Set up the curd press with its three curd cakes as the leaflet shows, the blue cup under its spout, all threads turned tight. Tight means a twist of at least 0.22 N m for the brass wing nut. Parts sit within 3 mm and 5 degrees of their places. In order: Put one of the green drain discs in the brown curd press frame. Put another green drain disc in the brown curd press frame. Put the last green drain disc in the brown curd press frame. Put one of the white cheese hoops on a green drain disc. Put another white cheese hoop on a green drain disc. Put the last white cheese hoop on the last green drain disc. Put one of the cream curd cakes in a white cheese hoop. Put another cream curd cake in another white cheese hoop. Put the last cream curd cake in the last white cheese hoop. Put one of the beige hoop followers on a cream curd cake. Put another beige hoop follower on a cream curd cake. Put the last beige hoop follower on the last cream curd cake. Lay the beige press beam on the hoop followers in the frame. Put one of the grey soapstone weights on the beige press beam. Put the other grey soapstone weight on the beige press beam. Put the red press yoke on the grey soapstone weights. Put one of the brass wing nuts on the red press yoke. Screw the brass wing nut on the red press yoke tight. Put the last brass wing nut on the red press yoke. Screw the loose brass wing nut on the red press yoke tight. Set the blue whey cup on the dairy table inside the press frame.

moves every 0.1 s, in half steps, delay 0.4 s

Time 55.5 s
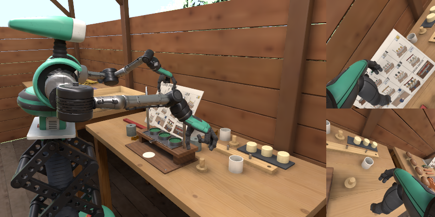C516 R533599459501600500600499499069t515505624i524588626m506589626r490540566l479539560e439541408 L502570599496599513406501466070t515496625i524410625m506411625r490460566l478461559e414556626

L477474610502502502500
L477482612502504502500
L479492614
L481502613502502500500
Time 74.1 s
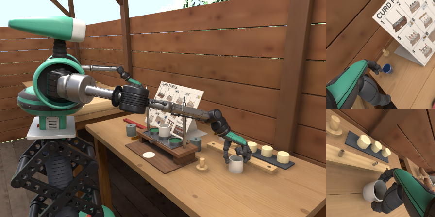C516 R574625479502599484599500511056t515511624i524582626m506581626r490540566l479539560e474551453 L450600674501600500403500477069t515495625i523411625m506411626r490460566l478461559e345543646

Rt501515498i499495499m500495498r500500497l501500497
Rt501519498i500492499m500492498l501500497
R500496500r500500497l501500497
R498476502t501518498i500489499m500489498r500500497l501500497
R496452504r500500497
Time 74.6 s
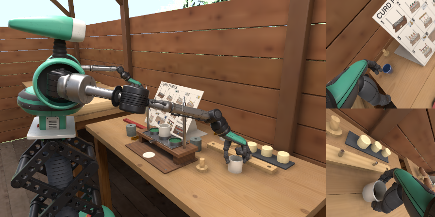C516 R574625479502599484599500511053t515512625i523580626m506578626r490540566l479539559e474551453 L450600674501600500403501477069t515495625i523411625m506411626r490460566l478461559e345543646

R489424517i499490499r500500497l500500498
R482406533
R470404554500496500500t501519497m499491498r500501497l500501498
R460414569e497452486
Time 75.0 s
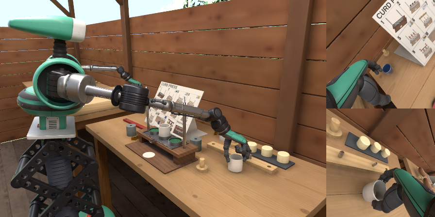C516 R574621479502599484599500511051t515513625i524579625m507577626r491540561l480539555e473549451 L450600674500600500403500477069t515495625i523411625m506411626r490460566l478461559e345543646

R451428581500494502500
R444438586r499501498l500501499
R433448585500496502500
R423454579500496502500
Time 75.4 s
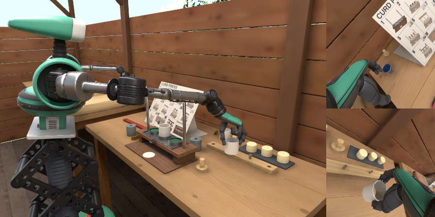C516 R569605487503599484599499513051t515513625i524579625m506577626r491541558l479540553e473542447 L450600674501600500403501477069t515495625i523411625m506411626r490460566l478461559e345543646

R410462570500490502500r500502499l500501499
R402468559500486502500
R393480545500480502500
R388488536500476502500
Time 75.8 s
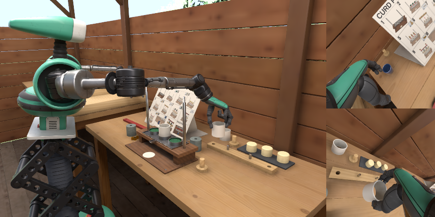C516 R556592506504599484599499516051t515513625i524579625m506577626r490542556l479541552e472534446 L450600674500600500403500477069t515495625i523411625m506411626r490460566l478461559e345543646

R385502520500474502500
R386516504500476502500
R401536483500482502500
R420552467500488502500e466512446
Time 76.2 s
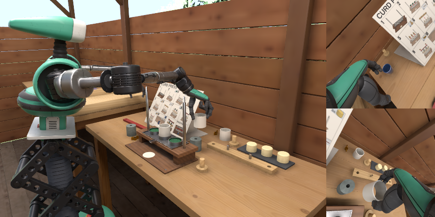C516 R535587516506599484596498529051t515513625i524579625m506577626r490543556l478542551e469532440 L450600674501600500403500477069t515495625i523411625m506411626r490460566l478461559e345543646

R448556467e476514464
R470546478
R487532489
R496510498
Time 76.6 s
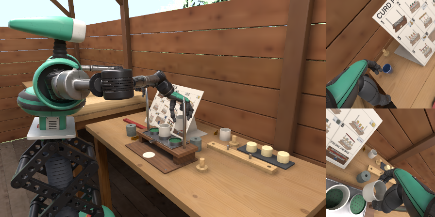C516 R515593514509598485591498541051t515513625i524579625m506577626r490543556l478542551e463534429 L450600674501600500403500477069t515495625i523411625m506411626r490460566l478461559e345543646

hold
hold
hold
R504508500
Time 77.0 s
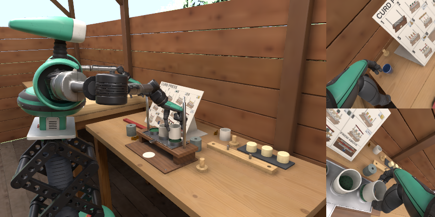C516 R512599511509599485591498542051t515513625i524579625m506577626r490543556l478542551e461536426 L450600674501600500403500477069t515495625i523411625m506411626r490460566l478461559e345543646

R506518500
R504520500
R500514500
R498512500
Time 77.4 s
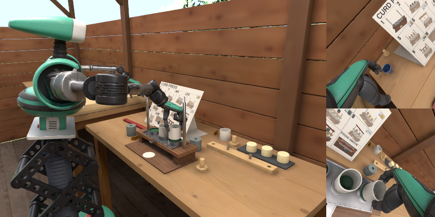C516 R512600511508599485591498542051t515513625i524579625m506577626r490543556l478542551e461536426 L450600674501600500403501477069t515495625i523411625m506411626r490460566l478461559e345543646

R498512500
R500508500
R502506500
hold
